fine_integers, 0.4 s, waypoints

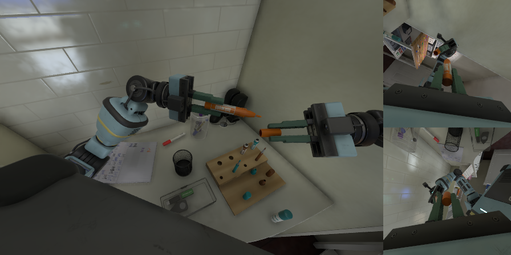R 433 -99 335, -14 95 -29, -86 -26 -44, 19. L 436 45 373, -2 -100 0, 26 -1 96, 19. Base. Head 19 48. Camera 184 25 571, 63 22 -74, 32 -95 0
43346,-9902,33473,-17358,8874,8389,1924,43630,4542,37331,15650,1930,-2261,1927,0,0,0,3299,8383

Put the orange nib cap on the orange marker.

43260,-9579,36876,-14762,10921,9125,0,43623,4550,37343,15654,1927,-2257,24,-21,14,0,3273,8367
